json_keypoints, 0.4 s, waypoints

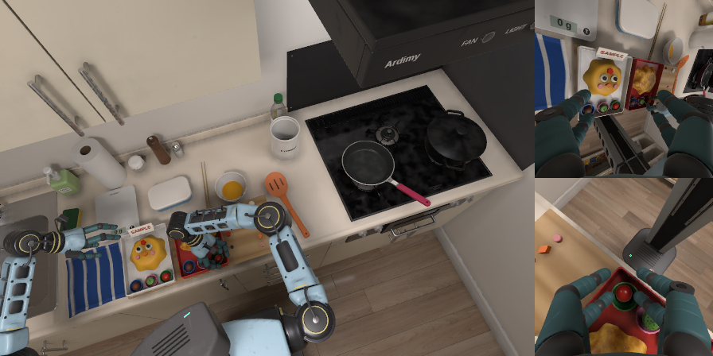R 365 -13 941, -38 -32 -87, -64 77 0, 32, tips 18 -24 131, 19 24 131, -19 22 130, -19 -22 130. L 482 298 1110, 9 -52 -85, 15 -83 53, 86, tips 19 51 131, 19 -51 131, -19 -51 131, -19 51 131. Base. Camera 60 -159 2061, 44 -9 -89, -30 -95 -5
{"right": {"points": [411.6, 25.9, 1044.9, 382.3, -32.7, 941.0, 348.7, 7.5, 941.0], "thumb": [18.2, -24.5, 131.4], "index": [18.6, 24.1, 131.2], "middle": [-18.6, 21.7, 129.9], "ring": [-18.6, -21.7, 129.9]}, "left": {"points": [471.2, 360.3, 1212.1, 489.9, 253.4, 1138.5, 473.7, 342.0, 1082.2], "thumb": [19.0, 51.4, 130.6], "index": [18.6, -51.0, 130.9], "middle": [-18.6, -51.2, 131.0], "ring": [-18.6, 51.5, 131.2]}, "base": [0.0, 0.0, 0.000]}

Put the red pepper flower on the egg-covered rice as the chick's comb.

{"right": {"points": [411.7, 26.2, 1101.8, 382.4, -32.5, 997.9, 348.7, 7.8, 998.0], "thumb": [18.2, -24.6, 131.4], "index": [18.6, 24.2, 131.2], "middle": [-18.6, 23.7, 130.9], "ring": [-18.6, -23.7, 130.9]}, "left": {"points": [471.2, 360.4, 1212.1, 489.9, 253.3, 1138.5, 473.7, 342.2, 1082.1], "thumb": [18.9, 51.6, 130.6], "index": [18.6, -51.6, 130.7], "middle": [-18.6, -51.3, 130.8], "ring": [-18.6, 51.2, 131.0]}, "base": [0.0, 0.1, 0.000]}
